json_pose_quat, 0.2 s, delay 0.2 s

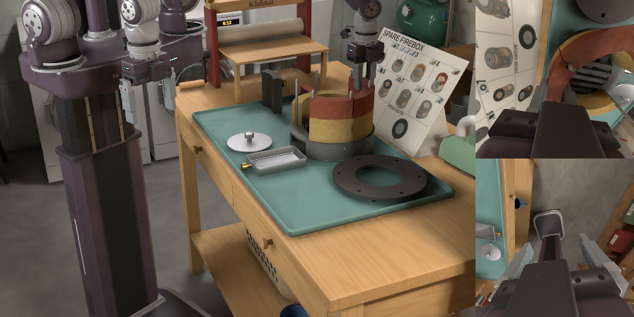R 327 -124 304, 0 0 -100, 0 -100 0, 94. L 383 589 180, 1 -1 -100, -39 -92 1, 31. Base. Camera 1361 -828 792, -66 61 -45, 69 72 -4
{"right": {"position": [0.327, -0.124, 0.304], "rotation": [0.001, 1.000, 0.000, -0.001], "gripper": 0.094}, "left": {"position": [0.383, 0.589, 0.180], "rotation": [0.004, 0.980, -0.199, 0.004], "gripper": 0.031}, "base": [0.000, 0.000, 0.000]}

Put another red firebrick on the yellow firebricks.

{"left": {"position": [0.381, 0.588, 0.178], "rotation": [0.004, 0.980, -0.199, 0.001], "gripper": 0.021}}
